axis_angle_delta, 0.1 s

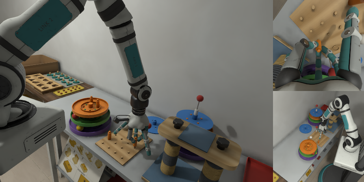R 415 -269 61, 0 0 -100, 96 -27 0, 12, tips 0 -13 145, 100 -33 140, 8 12 146, -8 12 145, -97 -32 141. Base. Camera -172 -459 583, 86 31 -40, 37 -92 9

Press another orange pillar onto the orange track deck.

position: 0.1 1.1 3.4; rotation: 0.06 0.10 -0.99 0.5; gripper: 0.0; thumb: 0.0 2.1 -1.5; index: 0.0 0.0 0.0; middle: -1.2 -1.7 -1.3; ring: 1.2 -1.7 -1.3; little: 0.3 0.1 0.2
